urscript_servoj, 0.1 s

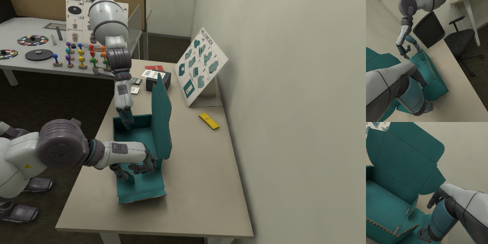R joints 53 45 -30 99 40 -54 16, 799 -293 839, 19 6 -98, 95 25 20, 42, tips 22 14 154, 22 100 155, 8 54 93. L joints 114 31 -121 95 86 -17 -12, 716 -24 797, 15 -4 -99, -26 96 -8, 19, tips 21 -30 154, 23 -85 155, 9 -54 93. Torso joints 462. Base. Camera 872 -649 1384, 9 74 -67, 99 -2 11
servoj([0.9184, 0.7876, -0.5251, 1.7315, 0.7043, -0.9340, 0.2875]) # right
rq_move(164) # right
set_thumb([0.022, 0.014, 0.154]) # right
set_index([0.022, 0.100, 0.155]) # right
set_middle([0.008, 0.054, 0.093]) # right
servoj([1.9873, 0.5377, -2.1096, 1.6631, 1.5064, -0.2953, -0.2061]) # left
rq_move(213) # left
set_thumb([0.021, -0.030, 0.154]) # left
set_index([0.023, -0.085, 0.155]) # left
set_middle([0.009, -0.054, 0.093]) # left
set_torso([0.462])
set_base([0.000, 0.000, 0.0000])

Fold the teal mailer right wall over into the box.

servoj([0.8978, 0.7615, -0.5373, 1.6919, 0.6659, -0.8927, 0.2801]) # right
rq_move(174) # right
set_thumb([0.022, 0.018, 0.154]) # right
set_index([0.022, 0.097, 0.155]) # right
servoj([1.9619, 0.5179, -2.1097, 1.6244, 1.5732, -0.3110, -0.2712]) # left
rq_move(207) # left
set_index([0.023, -0.086, 0.155]) # left
set_middle([0.007, -0.060, 0.109]) # left
set_torso([0.461])
set_base([0.000, 0.000, 0.0007])
